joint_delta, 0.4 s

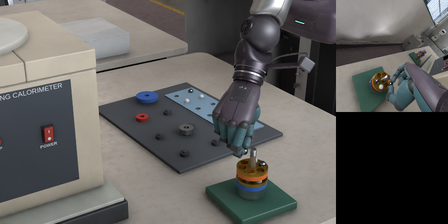R joints -50 53 -17 99 -43 -11 55, 503 349 100, 0 1 -100, 82 57 1, 2, tips 18 34 106, 18 57 108, 7 45 63, -10 43 56, -22 42 51. Torso joints 727. Base. Camera 1063 1104 631, -42 -80 -43, -88 47 -1

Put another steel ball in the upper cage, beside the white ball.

R485529483489523482495498t500504498i501495497m500500500r500500500l500500500 B500500500
